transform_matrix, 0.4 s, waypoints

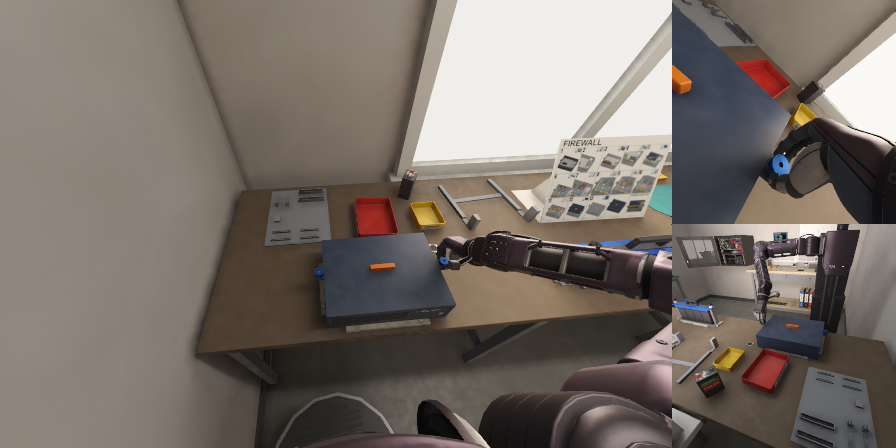R 416 -394 103, 0 0 -100, 99 -11 0, 18, tips 11 24 104, 20 54 106, 5 54 106, -8 33 53, -18 33 48. Base. Head -12 48. Camera 127 -20 659, 66 -14 -74, -21 -98 0
matrix: 0.112 0.994 -0.004 0.416 0.994 -0.112 0.001 -0.394 0.001 -0.004 -1.000 0.103; gripper: 0.018; thumb: 0.011 0.024 0.104; index: 0.020 0.054 0.106; middle: 0.005 0.054 0.106; ring: -0.008 0.033 0.053; little: -0.018 0.033 0.048
base: 0.000 0.000 0.000
head: -0.211 0.837

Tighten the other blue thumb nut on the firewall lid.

matrix: 0.778 0.628 -0.002 0.416 0.628 -0.778 0.006 -0.394 0.002 -0.006 -1.000 0.102; gripper: 0.002; thumb: 0.015 0.038 0.100; index: 0.018 0.044 0.103; middle: 0.005 0.048 0.103; ring: -0.008 0.033 0.050; little: -0.017 0.033 0.045
